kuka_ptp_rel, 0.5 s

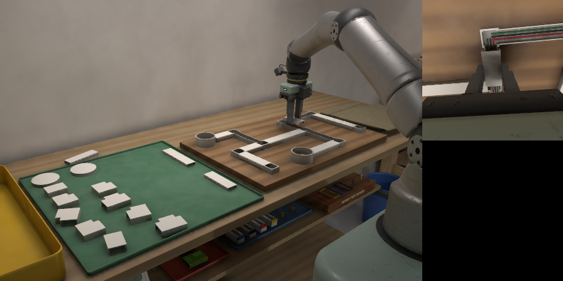R joints 30 62 -2 49 2 68 -32, 639 -365 65, 0 0 -100, 0 -100 0, 29. Torso joints 513. Camera -166 642 477, 72 -58 -37, -63 -78 1

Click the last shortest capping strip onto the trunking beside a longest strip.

PTP_REL {A1 0.05, A2 1.99, A3 0.14, A4 0.77, A5 -0.08, A6 -2.73, A7 -0.47}
GRIP(19.9)
